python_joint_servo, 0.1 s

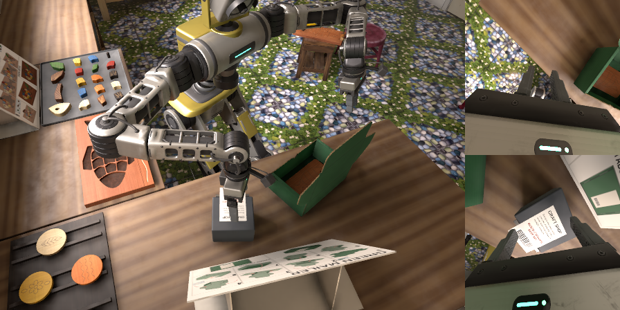R joints 107 71 -108 117 89 -83 15, 400 -316 118, 10 -2 -99, 49 -87 7, 99. L joints 94 56 -87 120 -99 90 -107, 429 220 152, 25 4 -97, 17 -99 0, 30. Torso joints 282. Base. Camera 703 -662 867, -44 46 -77, 72 70 0
right.servo_j([1.873, 1.247, -1.886, 2.038, 1.558, -1.446, 0.261])
right.gripper.move(0.099)
left.servo_j([1.644, 0.985, -1.522, 2.090, -1.728, 1.567, -1.873])
left.gripper.move(0.030)
torso.move(0.282)
base.move(0.000, 0.000, 0.000)

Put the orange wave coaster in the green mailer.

right.servo_j([1.876, 1.461, -1.869, 2.061, 1.522, -1.479, 0.201])
left.servo_j([1.644, 0.985, -1.522, 2.090, -1.728, 1.568, -1.872])
